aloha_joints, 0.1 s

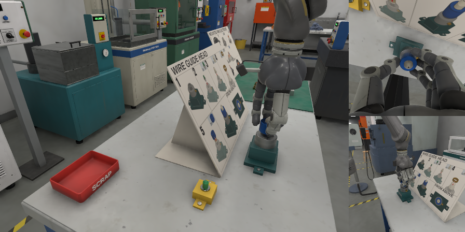R joints 11 36 -53 132 42 42 7, 260 -333 966, 0 -1 -100, -55 -83 1, 38, tips 0 -28 175, 30 19 176, 0 33 179, -30 19 176. Torso joints 862. Base. Camera 671 30 1236, -33 -83 -46, -93 37 0
[0.198, 0.637, -0.927, 2.310, 0.738, 0.729, 0.129, 0.25, 0.000, -0.028, 0.175, 0.030, 0.019, 0.176, 0.000, 0.033, 0.179, -0.030, 0.019, 0.176, 0.862, 0.000, 0.000, 0.000]

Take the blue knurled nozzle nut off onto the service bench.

[0.300, 0.567, -0.810, 2.311, 0.627, 0.660, -0.222, 0.15, 0.000, -0.015, 0.171, 0.030, 0.020, 0.176, 0.000, 0.017, 0.175, -0.030, 0.020, 0.176, 0.862, 0.000, 0.000, 0.000]
